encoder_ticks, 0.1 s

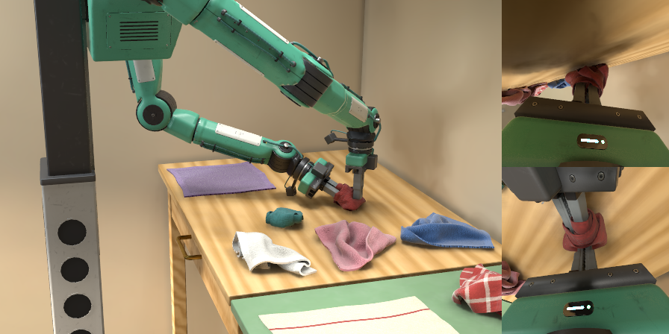R joints 53 0 -85 42 60 -68 -94, 637 -6 181, -1 -2 -100, 63 77 -2, 3. L joints 6 0 -19 68 -119 21 -91, 608 13 170, 70 -56 -44, 71 60 38, 4. Torso joints 885. Base. Camera -136 -1748 846, 25 92 -30, 97 -26 0
2654,2053,1081,2529,2735,1279,975,3,2113,2043,1829,2819,689,2282,1010,4,885,0,0,2048

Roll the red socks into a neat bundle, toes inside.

2647,2044,1080,2511,2735,1289,968,6,2116,2044,1824,2820,703,2277,999,3,885,0,0,2048
